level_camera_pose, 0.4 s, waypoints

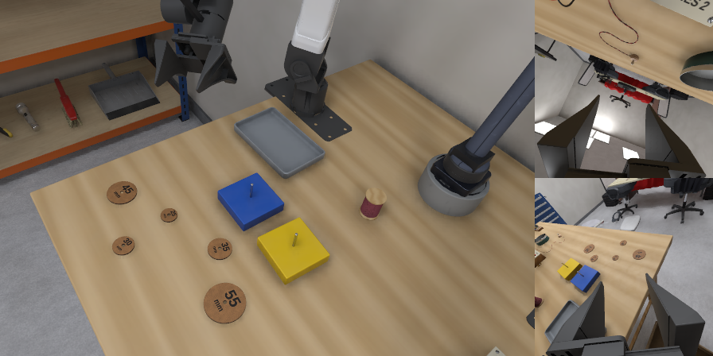R -105 397 540, -19 47 -86, -96 12 27, 68. L 243 390 -14, -77 49 -41, 56 20 -81, 75. Camera 511, 6 75 66, 100 -9 0
R474599385481547414404512527068 L561598246423549459556520419075

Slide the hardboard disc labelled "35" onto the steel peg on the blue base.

R476601376496550414405470487062
